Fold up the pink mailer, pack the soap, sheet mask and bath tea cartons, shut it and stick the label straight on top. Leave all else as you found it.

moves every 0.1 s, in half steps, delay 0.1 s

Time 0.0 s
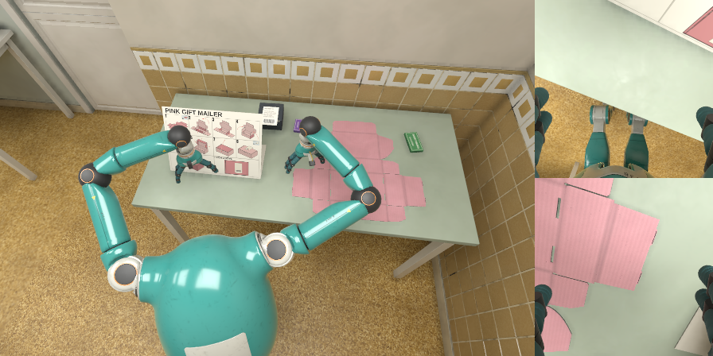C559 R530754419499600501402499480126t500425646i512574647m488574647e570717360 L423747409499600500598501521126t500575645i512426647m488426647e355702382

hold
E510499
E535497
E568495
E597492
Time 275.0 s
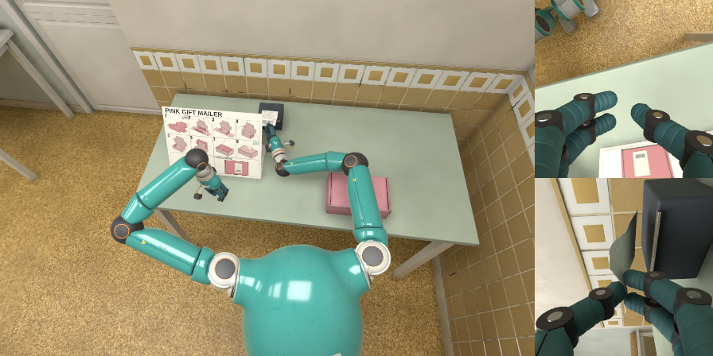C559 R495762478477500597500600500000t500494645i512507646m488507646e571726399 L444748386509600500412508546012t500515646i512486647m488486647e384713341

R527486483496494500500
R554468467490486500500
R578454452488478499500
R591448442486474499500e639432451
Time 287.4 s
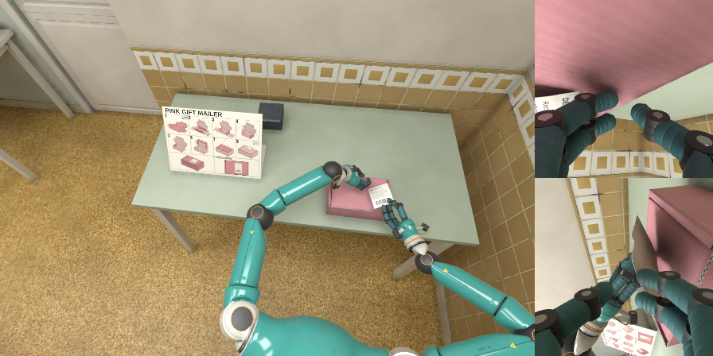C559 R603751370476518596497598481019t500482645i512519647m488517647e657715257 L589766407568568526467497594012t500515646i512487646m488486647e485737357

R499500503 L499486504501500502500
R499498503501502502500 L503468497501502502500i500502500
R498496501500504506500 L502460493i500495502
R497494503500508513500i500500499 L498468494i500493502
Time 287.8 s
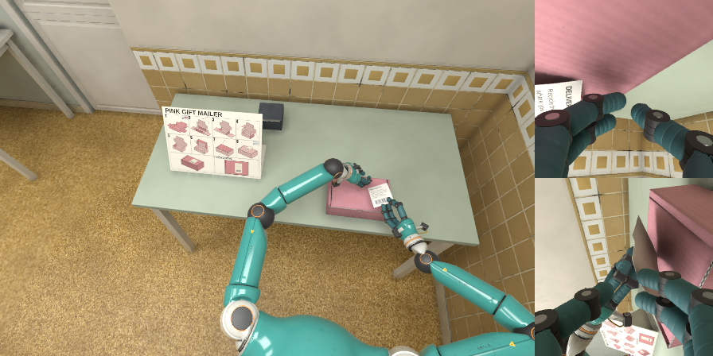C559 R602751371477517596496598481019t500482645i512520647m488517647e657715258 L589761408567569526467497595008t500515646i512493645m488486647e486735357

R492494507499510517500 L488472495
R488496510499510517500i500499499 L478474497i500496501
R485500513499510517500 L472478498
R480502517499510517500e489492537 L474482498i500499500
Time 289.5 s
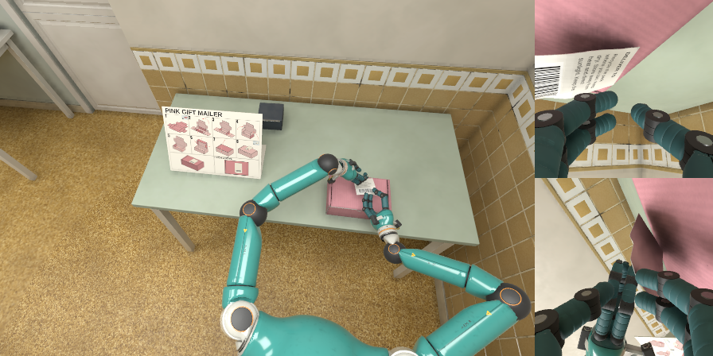C559 R590751382492513599458589485018t500482645i512518647m488517647e648716281 L583753406567569526467497594012t500515646i512486647m488486647e480731357

R501498497
hold
Ri500500499
hold
Ri500501499
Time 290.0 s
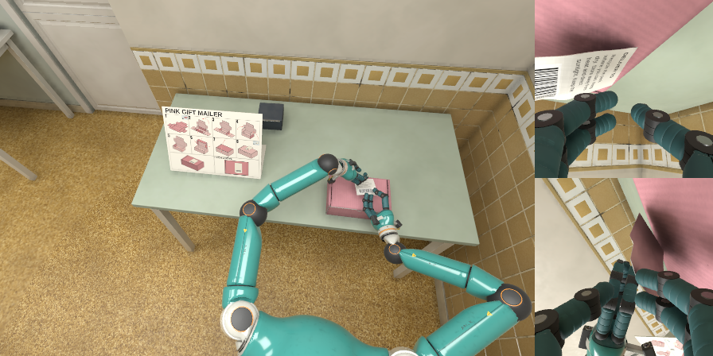C559 R590751382492513599458589485018t500482645i512518647m488517647e648716280 L583753406567569526467497594012t500515646i512486647m488486647e480731357

Ri500501500
hold
hold
R496498501 L509508495
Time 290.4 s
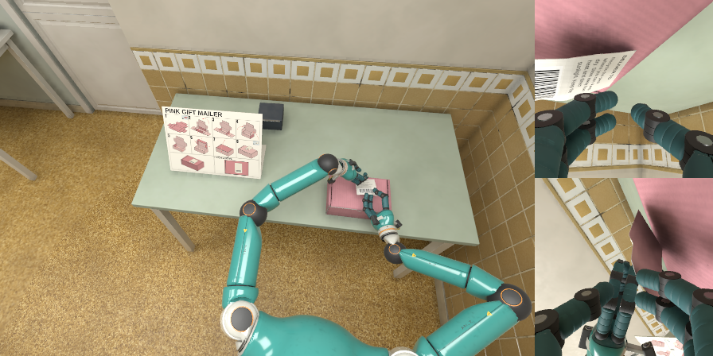C559 R590751382492513599458589485019t500482645i512519646m488517647e648716280 L583753406567569526467497594012t500515646i512486647m488486647e480731357

R494498502 L518516492
R494498502i500500501 L524522490
R496500501 L524524490
R496500499 L518524492
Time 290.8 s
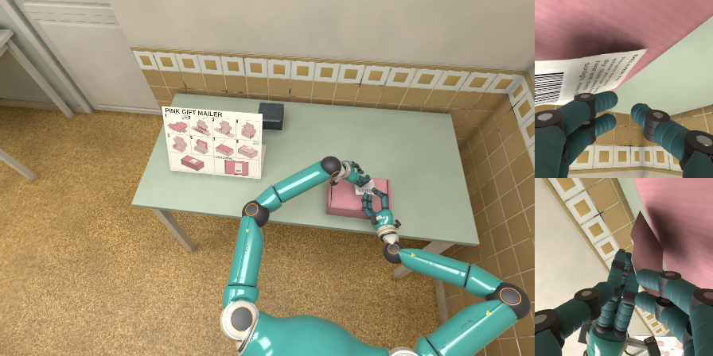C559 R589751382492513599458589485019t500482645i512519646m488517647e648715281 L586756405567570526467497595012t500515646i512486647m488486647e482732357

R497504499 L509524495e497506499
R498510501 L503524497
R500516500 L500524500
R500518500 L500524500
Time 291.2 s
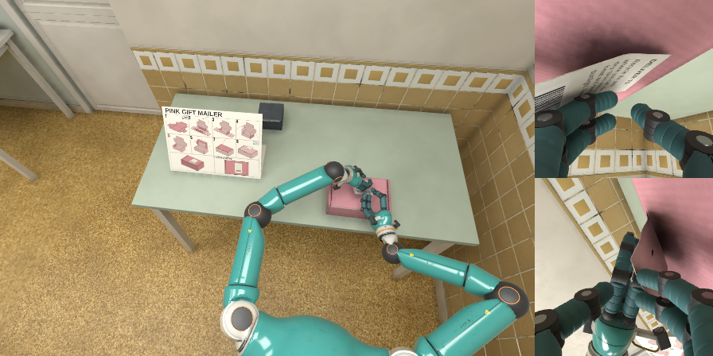C559 R588752382492513599458589485019t500482645i512519647m488517647e648716282 L589761404567569526467497594012t500515646i512486647m488486647e483734357

R500516500 L500518500
R500508500i500499499 L500510500
hold
hold
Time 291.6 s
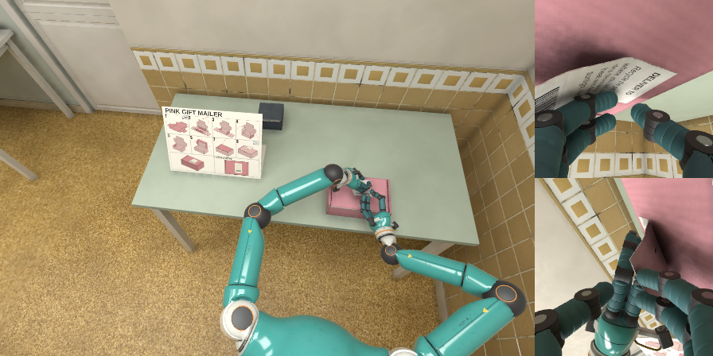C559 R588755382492513599458589485019t500482645i512519647m488517646e648718283 L589765404567569526467497595012t500515646i512486646m488486647e483736357

hold
hold
hold
L500504500
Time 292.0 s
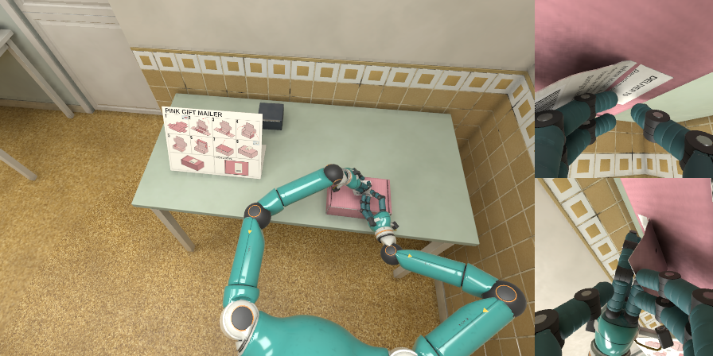C559 R588755382492513599458589485018t500482645i512519646m488517646e648718283 L589765404567569526467497595012t500515646i512486647m488486647e483736357

L500510500
L500514500
L499518503500500500500
L499520503i500498501
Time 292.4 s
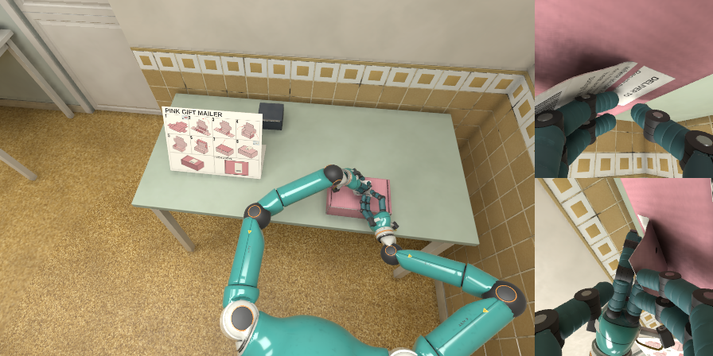C559 R588755382492513599458589485019t500482645i512519647m488517646e648718283 L589766403568569526468497595011t500515646i512488646m488486647e482736357

L497522503i500497502
Ri500498500
L497524505i500496503
Li500495503
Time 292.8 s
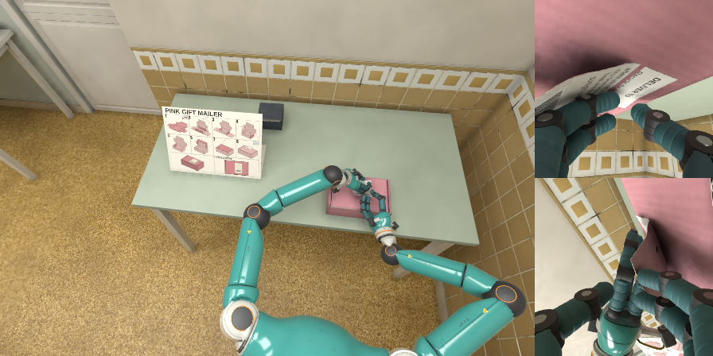C559 R588755382492513599458589485019t500482645i512520647m488517646e648718283 L589766403569568526468497595011t500515646i512488645m488486647e482737357

hold
Li500494503
Ri500498499
Li500494504
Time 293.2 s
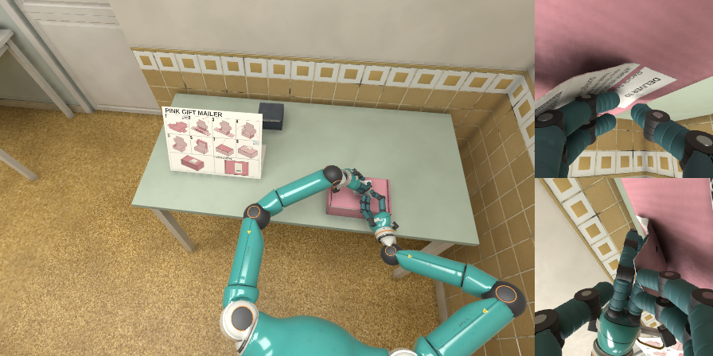C559 R588754382492513599458589485019t500482645i512519647m488517646e648718283 L589766403569568526468497595011t500515646i512488645m488486647e482737357

R500502500 L497526505i500493504
R501502496
R502502493 Li500492504
R501502491i500497499
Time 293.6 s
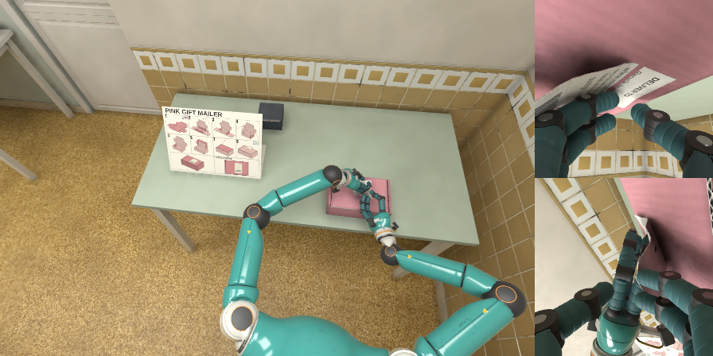C559 R588755381492513599458589485019t500482645i512520647m488517646e648718283 L589766403569568526468497595011t500515646i512488646m488486647e482737357

R501502489
R501500489i500494498 Li500492504
R500500487 Li500491504
R501502491i500498500
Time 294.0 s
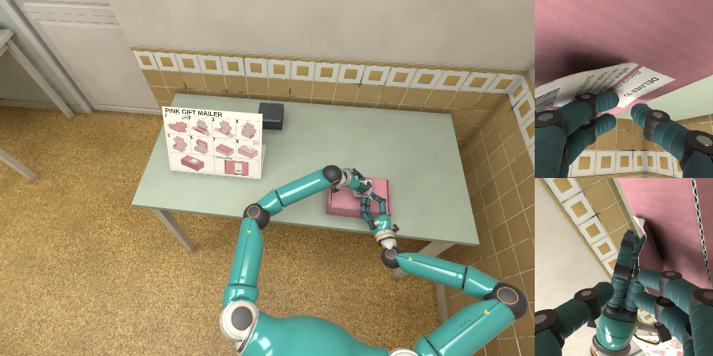C559 R588755379492513599458589485018t500482645i512519647m488517646e649718281 L589766403569568526468497595012t500515646i512487646m488486647e482737357

R501504496e499492498
hold
Li500490504
L501528502
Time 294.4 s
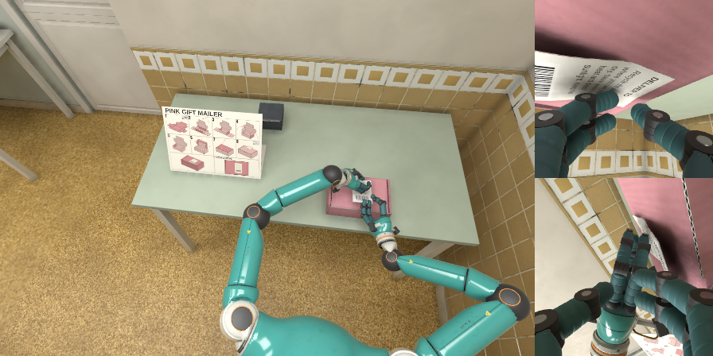C559 R588755377492513599458589485017t500482645i512517647m488517646e649717281 L589766403569568526468497595012t500515646i512487646m488486647e482737357

hold
Li500489504
hold
R503502503
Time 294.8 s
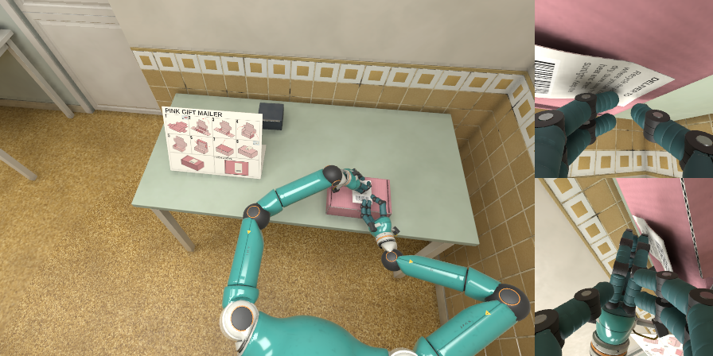C559 R588755377492513599458589485017t500482645i512517647m488517646e649717281 L589766403569568526468497595012t500515646i512487646m488486647e482737357

hold
R501504504 Li500488505
R501504504
hold
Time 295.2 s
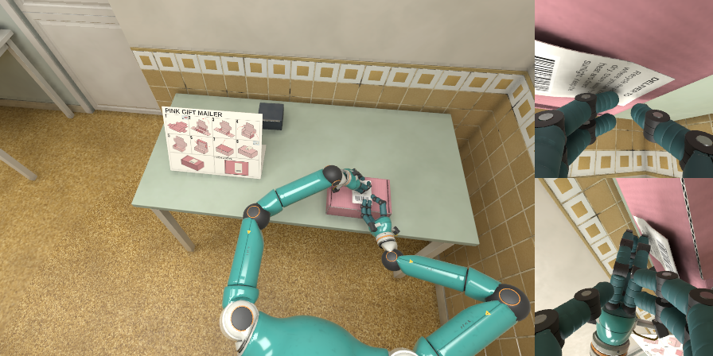C559 R588755377492513599458589485017t500482645i512517647m488517646e649717281 L589766403569568526468497595012t500515646i512487646m488486647e482737357

R503500501 Li500487504
R507488489
R515472474t500497500i500503500m500503500
R532468461t500489500i500511500m500511500 L501528502i500487504
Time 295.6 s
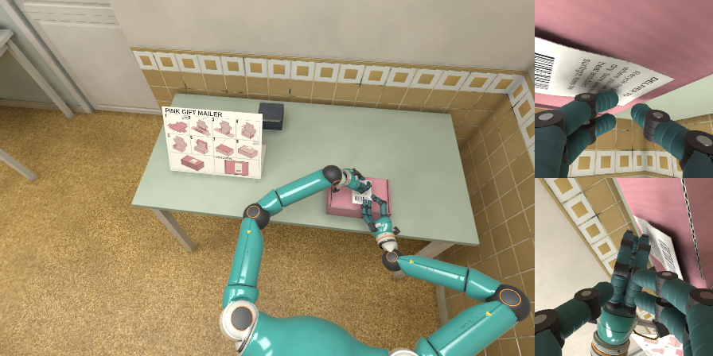C559 R588755377492513599458589485017t500482645i512517647m488517646e649717279 L589766404569568526468497595012t500515646i512487646m488486647e482737357

R553472454t500481500i500519500m500519500
R573478447t500477500i500523500m500523500
R589482444
R587486449
